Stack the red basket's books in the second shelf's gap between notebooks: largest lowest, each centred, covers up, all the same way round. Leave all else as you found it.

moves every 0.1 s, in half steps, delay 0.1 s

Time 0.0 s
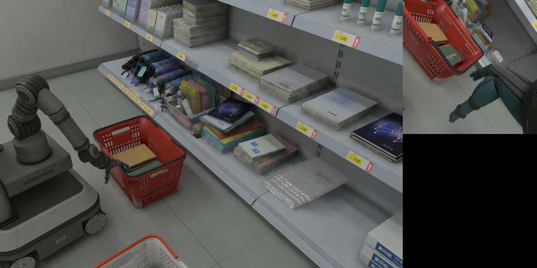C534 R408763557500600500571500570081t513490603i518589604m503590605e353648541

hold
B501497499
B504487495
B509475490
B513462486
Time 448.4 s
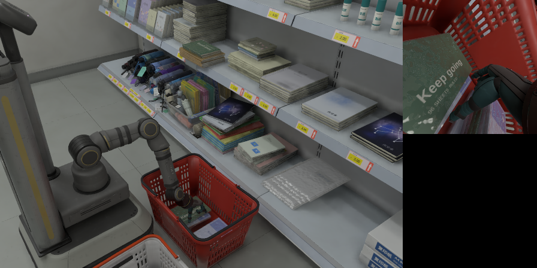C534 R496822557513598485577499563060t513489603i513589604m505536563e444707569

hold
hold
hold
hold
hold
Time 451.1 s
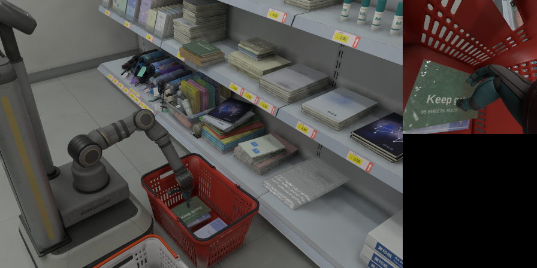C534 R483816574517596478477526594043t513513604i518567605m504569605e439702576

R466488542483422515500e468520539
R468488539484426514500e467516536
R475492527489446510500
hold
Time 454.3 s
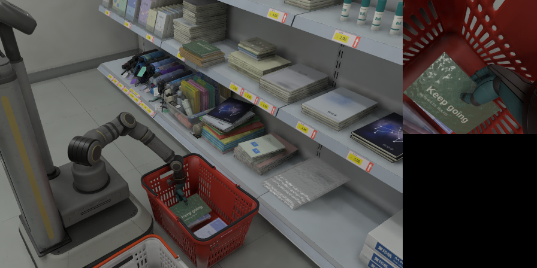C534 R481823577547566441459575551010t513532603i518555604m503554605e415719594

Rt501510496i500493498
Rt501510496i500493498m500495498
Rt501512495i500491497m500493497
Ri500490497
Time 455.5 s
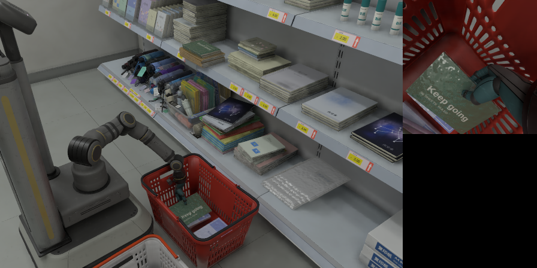C534 R481821576548565441459576551006t514534602i518552604m504552605e414718595

R509452489497500498500t501514494i499490497m500492497
R511444486497500498500
R513436484497500498500
R509420487497500498500t501516493
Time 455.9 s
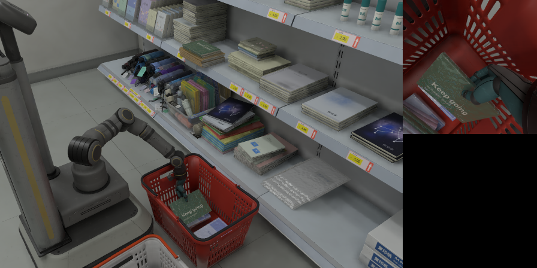C534 R482813574548564440460577550005t514533603i518551604m504551605e413712596

R508404488
R509390479495500497500
R514380464492500495500
R522372445488500490500
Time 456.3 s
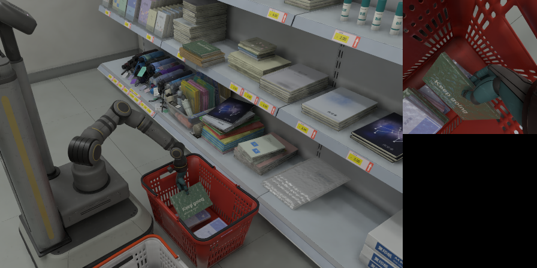C534 R484797571550562439461579548005t514533603i518551604m504550604e410702596

R526364426486502489500
R530360417483502486500
R531356413483500486500
R527350422483494486500
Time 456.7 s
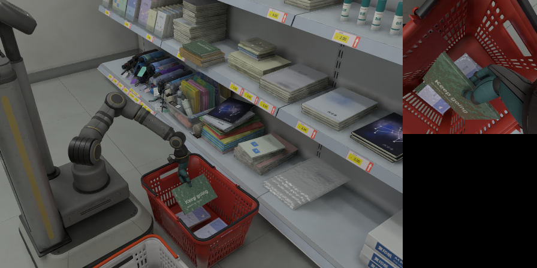C534 R489772557554552434467585541005t514533603i518551604m504550604e406693595

R520342432484486487500
R510336452486476489500
R501330469488466490500
R488330492490456493500
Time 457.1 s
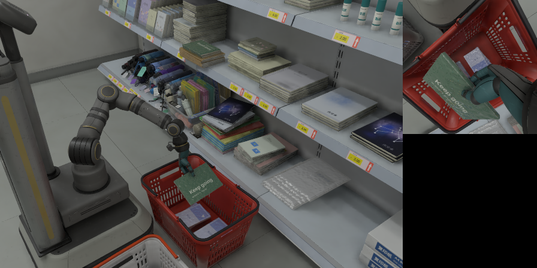C534 R491746550566544439468590530005t514533603i518551604m504550604e400681592

R481330511493448496500
R472334529497442498500
R467338540498436499500
R466340549497434501500
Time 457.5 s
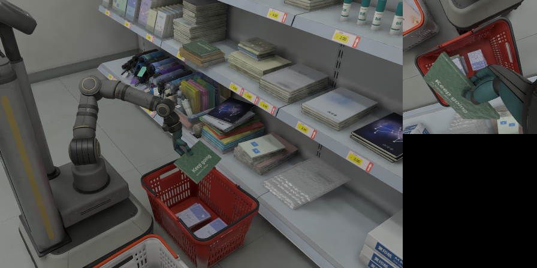C534 R488722555581542459462591519005t514533603i518551604m504550604e385668584

R465340554499432502500
R464340555499430502500
R464338555500430500500e454470449
R466338556500430500500e471474453
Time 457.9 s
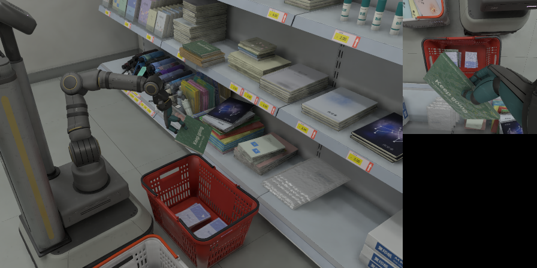C534 R482694565590543496457590502005t514533603i518551604m504550604e375661574

R467338558500430500500e488472452
R467338558500430500500e507472457
R468340556500430500500e523468458
R471348555500434500500e534466455
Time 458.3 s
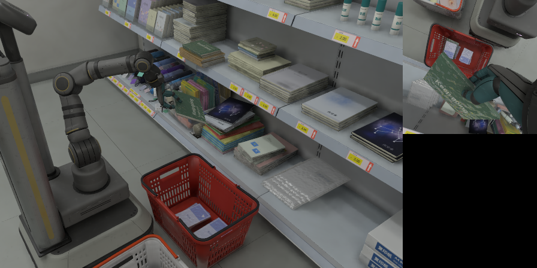C534 R477672574586544525458590488005t514533603i518551604m504550604e374656567

R475360550500440500500e544464447
R478378545500448500500e548466445
R482398538500456500500e549472446
R488430526501470498500
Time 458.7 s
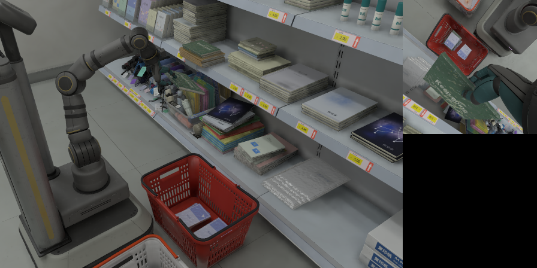C534 R473652582575545549463589475005t514533603i518551604m504550604e382651559

R493460515503482499500
hold
hold
hold
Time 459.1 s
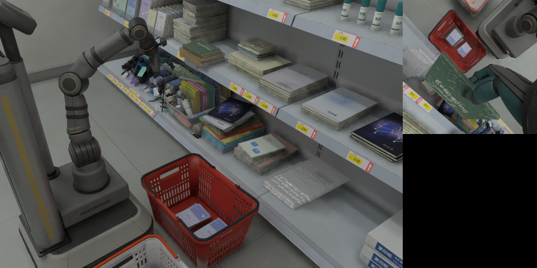C534 R472648584571544555465590473005t514533603i518551604m504550604e384649556

hold
B500503500
B501511499
B502523498
B503536497
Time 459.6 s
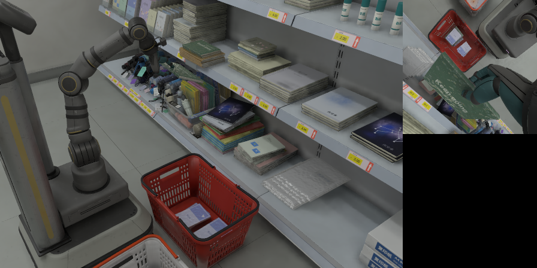C534 R470648586571544555465590473005t514533603i518551604m504550604e382649559

B503546496
B504555495
R500500500 B504561495
B505565494
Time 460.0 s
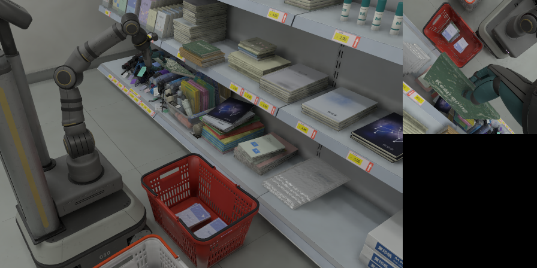C534 R458648605571544554464590474005t514533603i518551604m504550604e370649578

B505566494
B505566494
B505563495
B504557495
